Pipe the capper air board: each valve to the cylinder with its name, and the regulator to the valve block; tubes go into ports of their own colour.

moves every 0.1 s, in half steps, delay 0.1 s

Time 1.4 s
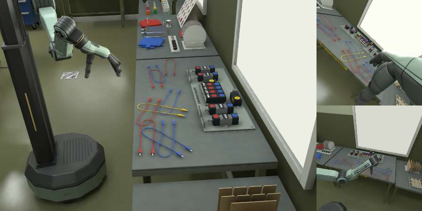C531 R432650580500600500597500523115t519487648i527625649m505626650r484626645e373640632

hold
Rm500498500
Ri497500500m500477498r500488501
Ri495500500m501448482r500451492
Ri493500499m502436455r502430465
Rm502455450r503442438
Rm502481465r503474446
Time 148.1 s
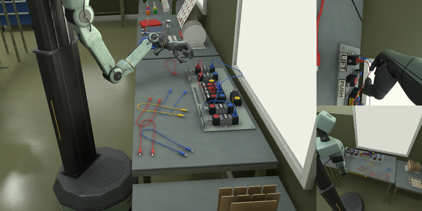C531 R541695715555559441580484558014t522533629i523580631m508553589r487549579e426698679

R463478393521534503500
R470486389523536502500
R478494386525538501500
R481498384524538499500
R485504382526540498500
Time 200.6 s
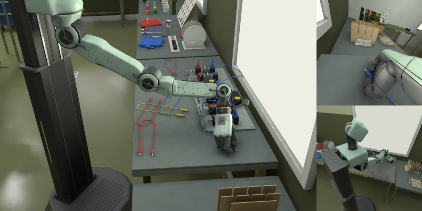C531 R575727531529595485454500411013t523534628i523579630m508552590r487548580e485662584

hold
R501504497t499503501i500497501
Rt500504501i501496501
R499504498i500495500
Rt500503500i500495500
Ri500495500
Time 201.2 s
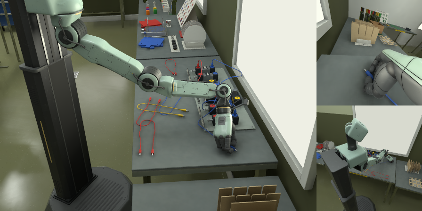C531 R575727531529594485454500411007t523537629i524575631m508552590r487548580e485662584

Ri501495500
Rt500502500i501495500
Ri501495500
Rt500499500i500499499
Rt500501499i500498498m500500498r500500499
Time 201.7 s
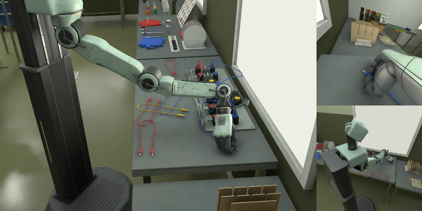C531 R575727531529594485454500411002t523539628i525568631m508552590r487548580e485662584

Rt500503498i500497497m500499496r500500496
R499502503t500504499i501496498
R499498503t500505499i501496499m500500496r500500496
R498490501t500503500m500500496r500500497
R495480503t500502500i500498500m500500496r500500497
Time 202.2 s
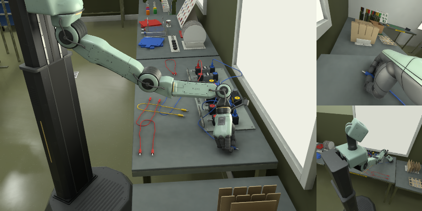C531 R575727531529595485454500411000t522541627i525567630m508552584r487548574e485663584

R489474505t501501500m500500496r500501497
R482472509m500501497
R477472512r500501498
R480480510t500503499i500497499m500501499r500501498
R491492505i500497498m500501498r500501498
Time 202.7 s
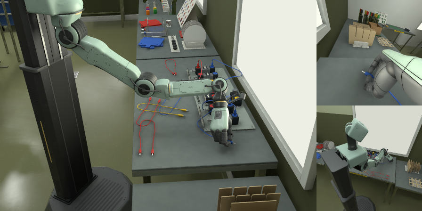C531 R571720534529594485454500411001t523540628i525567630m508553580r487550571e480670586

Ri500497499m500501497r500501498
Rt500501499i500499499m500500499r500501500
Rt501501500m500499501r500500501
R502484499t501503499i501497498m500499502
R504458498t501506498i501494497m500500501
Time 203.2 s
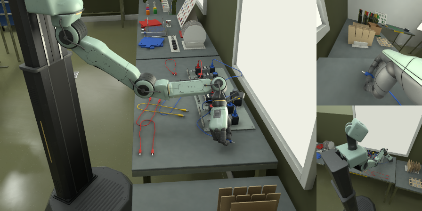C531 R570719534529595485454500411001t522540628i525567630m508553578r487551570e479671586

R508428498498494501500m500501499r500501499
R510402497494488505500t501507497i501494497m500501498r500501498
R511388499490482507500i501494498m500501498
R507386501487478509500t501508497i501493497m500500498
R503386505485474510500t502509496i502492496r500500499
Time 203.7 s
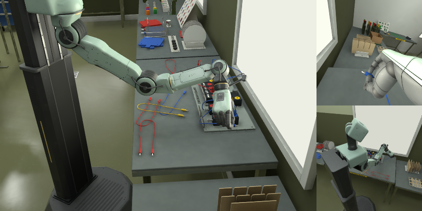C531 R573695533527595483464494407000t522541628i525566630m508554577r487551568e482668586

R497384513483472511500t502511496i502490495
R497396533481470512500t502512495i502489494
R505414563480468513500t502513494i502487493
R514434589480466513500t503515492i503486491
R521450606478464514500
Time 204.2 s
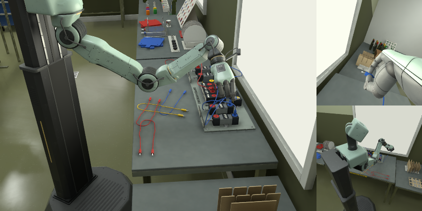C531 R573667543523594474494475403000t522542628i525566631m508554576r487551568e484666592

R524462609478462514500
R526468608479460515500i503486492
R527472610477458516500
R526476612476458515500t502513494i502488493
R527480614476458515500t502515493i503486492
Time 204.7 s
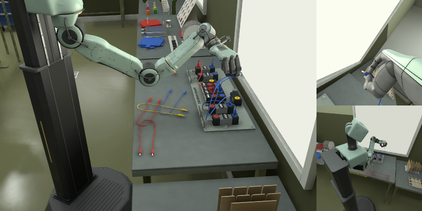C531 R580657573522590462534457417000t522542628i525566630m508554576r487551568e483667608

R529480613476458515500
R528480612476456515500
R528482612477456516500
R528486612477456516500
R528490612476456515500
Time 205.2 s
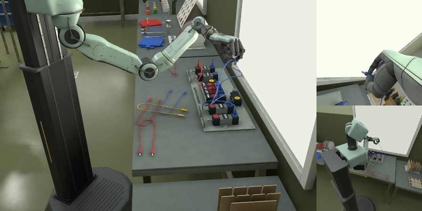C531 R588651604526583451570449450000t522543628i525566631m508554576r487551568e481666622

R529496613476456515500
R530500611479456515500
R530506611479458515500
R527516610478458514500
R526530608480458513500
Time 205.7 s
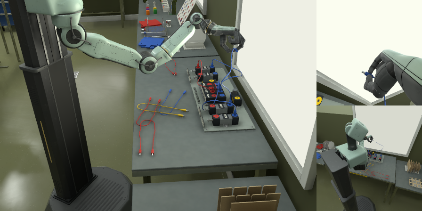C531 R596651635535575445589455495000t522543628i525566631m508554576r487551568e479662634

R524548600480460514500
R519570582480462514500
R514592558482462514500
R503608537482464514500
R490614525484466513500
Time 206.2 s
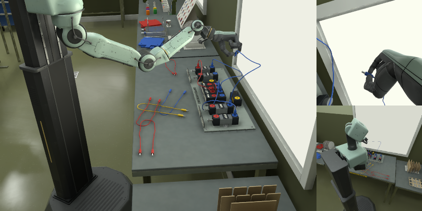C531 R602668658546569444589470536000t522543628i525566631m508554576r487551568e477662639

R468596521485468510500
R438562514487472509500
R420542510488474511500t503513493i503487492
R420550502488476511500t503514492i503486491
R438564498488480508500
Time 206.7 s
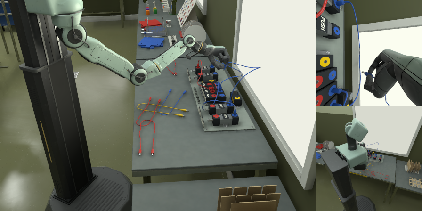C531 R588688663555566448577486563000t522542628i525566631m508554576r487551568e465679634

R467570497492488506500
R490562498496494505500t503514493
R499544498499498503500t503510495i502490494m500501499r500501499
R499526498t502506497i501494497
R500510500
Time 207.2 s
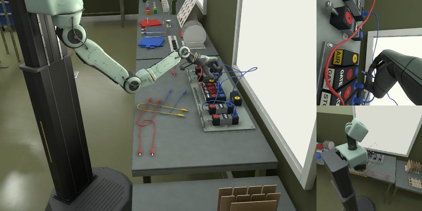C531 R582703663557565450571492570000t523542628i526566631m508554575r487552567e457688630

hold
hold
R503510501487502488500
R505520502477502478500
R500522504483500484500m500500501r500499501
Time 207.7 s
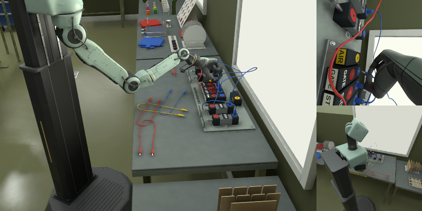C531 R582706663561556444571492570000t523542628i525566631m508555575r487552567e454689631

R499516503
R498510501499500498500t501505498i500496498
R498504501
R495504507t502506498i501495497
R494504510t502507497i501494496
